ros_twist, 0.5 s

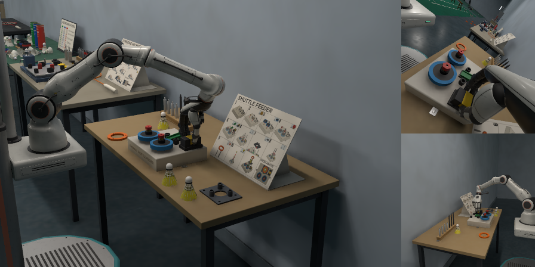R 611 -222 106, -3 -2 -100, -1 100 -2, 39, tips 21 37 176, 33 97 177, 9 97 177, -14 61 79, -31 59 72. Base. Camera -409 -1990 875, 49 80 -35, 86 -52 0

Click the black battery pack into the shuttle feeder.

twist: {linear: {x: 0.000, y: -0.001, z: -0.012}, angular: {x: 0.00, y: 0.00, z: 0.00}}
gripper: {position: 0.024}
thumb: {thumb_x: 0.000, thumb_y: 0.000, thumb_z: 0.000}
index: {index_x: 0.000, index_y: 0.000, index_z: 0.000}
middle: {middle_x: 0.000, middle_y: 0.000, middle_z: 0.000}
ring: {ring_x: 0.000, ring_y: 0.000, ring_z: 0.000}
little: {little_x: 0.000, little_y: 0.000, little_z: 0.000}
cmd_vel: {linear: {x: 0.000, y: 0.000}, angular: {z: 0.000}}
